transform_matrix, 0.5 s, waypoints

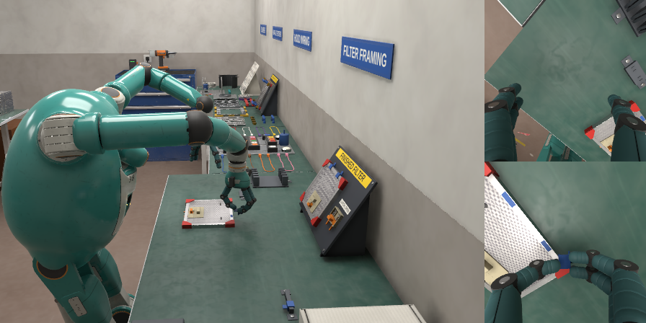R 483 53 46, 1 0 -100, 85 -53 1, 11, tips 0 -15 130, 12 13 130, -12 13 131. L 370 417 111, -1 1 -100, 71 -71 -1, 126, tips 0 75 145, 12 -74 146, -12 -74 147. Base. Camera 410 -1377 676, 6 95 -30, 100 -6 0
right matrix: 0.528 0.849 0.006 0.483 0.849 -0.528 -0.003 0.053 0.001 0.007 -1.000 0.046; gripper: 0.011; thumb: 0.000 -0.015 0.130; index: 0.012 0.013 0.130; middle: -0.012 0.013 0.131
left matrix: 0.707 0.708 -0.008 0.370 0.708 -0.707 0.006 0.417 -0.001 -0.009 -1.000 0.111; gripper: 0.126; thumb: 0.000 0.075 0.145; index: 0.012 -0.074 0.146; middle: -0.012 -0.074 0.147
base: 0.000 0.000 0.000

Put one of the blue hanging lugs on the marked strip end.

right matrix: 0.053 0.998 0.016 0.463 0.999 -0.053 0.006 0.142 0.006 0.016 -1.000 0.047; gripper: 0.000; thumb: 0.000 -0.008 0.126; index: 0.012 0.008 0.128; middle: -0.012 0.007 0.128
left matrix: 0.707 0.707 -0.007 0.370 0.707 -0.707 0.005 0.417 -0.002 -0.008 -1.000 0.111; index: 0.012 -0.074 0.147
